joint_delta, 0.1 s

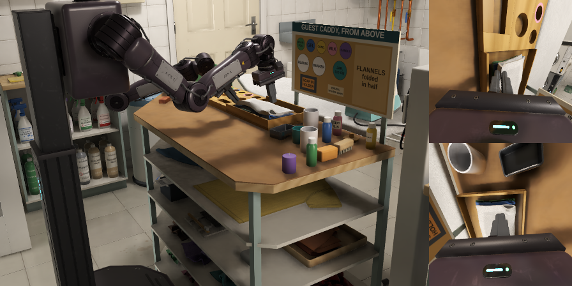R joints 43 -7 -15 69 10 -101 -85, 666 -98 102, 21 0 -98, -98 0 -21, 0. L joints 19 8 -26 98 7 -76 -70, 628 109 66, 63 0 -77, 77 0 63, 4. Torso joints 752. Base. Camera -285 -1427 528, 44 83 -34, 88 -48 -4

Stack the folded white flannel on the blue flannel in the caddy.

L496506494502505511504497 B500500500
